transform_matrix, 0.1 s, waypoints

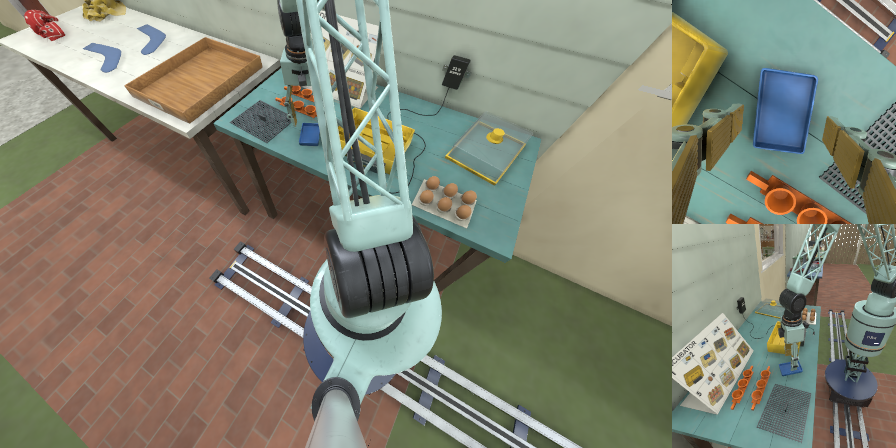R 526 -523 79, -1 -1 -100, 89 45 -1, 100. Base. Camera 13 153 736, 24 -43 -87, -87 -50 0
matrix: -0.448 0.894 -0.007 0.526 0.894 0.448 -0.006 -0.523 -0.002 -0.009 -1.000 0.079; gripper: 0.100
base: 0.000 0.000 0.000

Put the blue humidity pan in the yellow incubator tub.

matrix: -0.451 0.892 0.001 0.526 0.892 0.451 -0.005 -0.524 -0.005 -0.001 -1.000 0.079
